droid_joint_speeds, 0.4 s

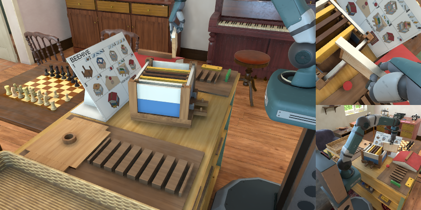R joints 15 29 76 74 -28, 556 -138 302, -59 -13 -80, 78 17 -60, 0, tips 24 76 97, 23 121 117, 5 40 64. Torso joints 634. Base. Camera 192 964 611, 35 -77 -53, -91 -42 0

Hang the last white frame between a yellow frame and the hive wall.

[-0.08, -0.11, 0.16, -0.04, 0.79, 1.00, 0.000, 0.000, 0.000, 0.000, 0.000, 0.000, 0.000, 0.000, 0.000, 0.000, 0.000, 0.000, 0.000]
